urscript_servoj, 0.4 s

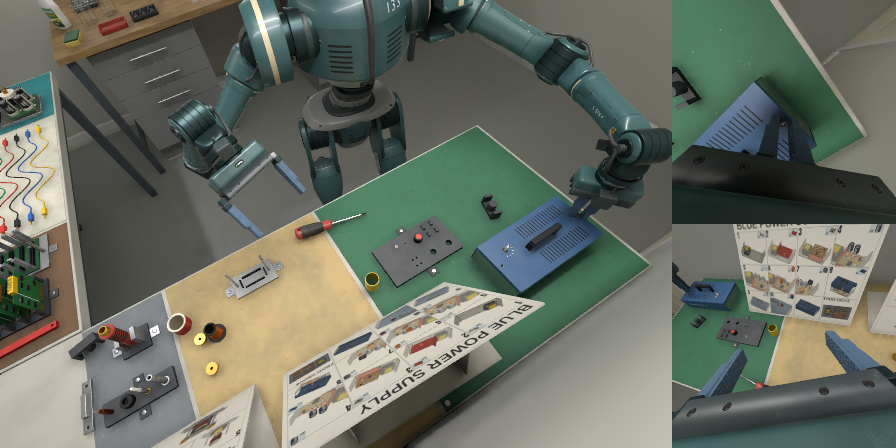R joints 16 45 19 129 -106 94 -5, 432 -294 257, 63 43 -64, 57 -82 1, 110. L joints 64 42 -56 65 -114 95 155, 568 354 77, 1 0 -100, 67 74 1, 14. Torso joints 442. Base. Camera 800 -251 747, -52 8 -85, 31 95 -9
servoj([0.2834, 0.7897, 0.3248, 2.2586, -1.8506, 1.6320, -0.0842]) # right
rq_move(0) # right
servoj([1.1238, 0.7286, -0.9749, 1.1410, -1.9906, 1.6656, 2.6982]) # left
rq_move(223) # left
set_torso([0.442])
set_base([0.000, 0.000, 0.0000])

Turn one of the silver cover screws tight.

servoj([0.2840, 0.7897, 0.3237, 2.2582, -1.8511, 1.6318, -0.0842]) # right
servoj([1.1426, 0.7320, -1.0082, 1.1286, -1.9639, 1.6523, 2.3420]) # left
rq_move(255) # left
set_base([0.000, 0.000, -0.0001])
